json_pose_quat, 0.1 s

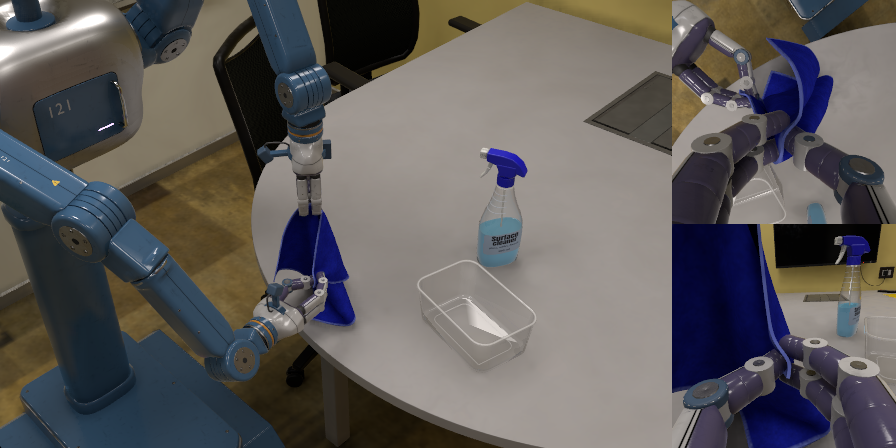R 510 213 121, -17 99 0, 99 17 0, 0, tips 0 -4 145, 12 4 147, -12 2 147. L 466 247 253, 0 -1 -100, -76 65 -1, 0, tips 0 5 145, 12 -4 148, -12 -5 146. Camera 1354 -531 1109, -58 55 -61, 71 71 -3
{"right": {"position": [0.510, 0.213, 0.121], "rotation": [0.540, -0.455, -0.541, -0.458], "gripper": 0.000, "thumb": [0.000, -0.004, 0.145], "index": [0.012, 0.004, 0.147], "middle": [-0.012, 0.002, 0.147]}, "left": {"position": [0.466, 0.247, 0.253], "rotation": [0.001, 0.417, -0.909, 0.006], "gripper": 0.000, "thumb": [0.000, 0.005, 0.145], "index": [0.012, -0.004, 0.148], "middle": [-0.012, -0.005, 0.146]}}

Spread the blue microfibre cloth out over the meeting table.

{"right": {"position": [0.515, 0.192, 0.136], "rotation": [0.534, -0.458, -0.554, -0.446], "thumb": [0.000, 0.027, 0.122], "index": [0.012, -0.022, 0.130], "middle": [-0.012, -0.024, 0.130]}, "left": {"position": [0.473, 0.239, 0.260], "rotation": [0.012, 0.416, -0.909, 0.036], "thumb": [0.000, -0.028, 0.121], "index": [0.012, 0.025, 0.129], "middle": [-0.012, 0.021, 0.131]}}
